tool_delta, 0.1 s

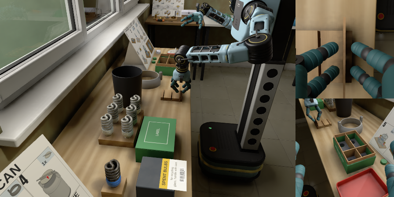R 296 353 1609, -53 30 -79, -83 0 56, 112, tips 19 -66 131, 19 66 131, -19 66 131, -19 -66 131. L 169 558 1057, 5 94 34, 99 0 -15, 15, tips 19 16 131, 19 -16 131, -19 -15 131, -19 16 131. Base. Camera 1373, 0 51 86, 100 0 0

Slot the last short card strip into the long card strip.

R500500500t500500500i500500500m500500500r500500500 L497500508500500500500t500499500i500500500m500500500r500500500
